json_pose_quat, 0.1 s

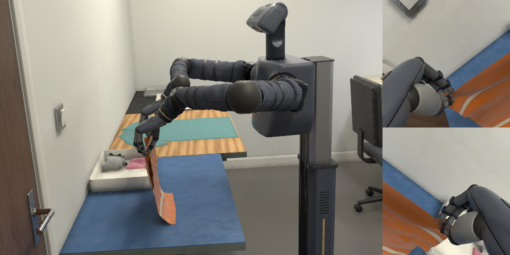R 536 -46 270, 13 0 -99, 99 -4 13, 0, tips 15 43 122, 22 56 125, 4 55 124, -12 52 122, -28 54 109. L 555 172 269, 12 -2 -99, -98 15 -12, 0, tips 15 -42 123, 21 -56 126, 4 -54 125, -13 -49 121, -27 -51 109. Base. Camera 552 1682 748, -10 -96 -26, -99 12 -6
{"right": {"position": [0.536, -0.046, 0.270], "rotation": [0.046, 0.718, 0.693, 0.046], "gripper": 0.000, "thumb": [0.015, 0.043, 0.122], "index": [0.022, 0.056, 0.125], "middle": [0.004, 0.055, 0.124], "ring": [-0.012, 0.052, 0.122], "little": [-0.028, 0.054, 0.109]}, "left": {"position": [0.555, 0.172, 0.269], "rotation": [0.041, -0.648, 0.759, -0.047], "gripper": 0.000, "thumb": [0.015, -0.042, 0.123], "index": [0.021, -0.056, 0.126], "middle": [0.004, -0.054, 0.125], "ring": [-0.013, -0.049, 0.121], "little": [-0.027, -0.051, 0.109]}, "base": [0.000, 0.000, 0.000]}

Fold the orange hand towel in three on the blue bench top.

{"right": {"position": [0.578, -0.050, 0.248], "rotation": [0.029, 0.719, 0.693, 0.030], "thumb": [0.017, 0.053, 0.118], "index": [0.021, 0.048, 0.122], "middle": [0.004, 0.054, 0.124], "little": [-0.027, 0.054, 0.109]}, "left": {"position": [0.597, 0.169, 0.248], "rotation": [0.028, -0.649, 0.759, -0.032], "thumb": [0.017, -0.055, 0.118], "index": [0.020, -0.043, 0.122], "middle": [0.004, -0.050, 0.123], "ring": [-0.013, -0.048, 0.121], "little": [-0.027, -0.050, 0.109]}}
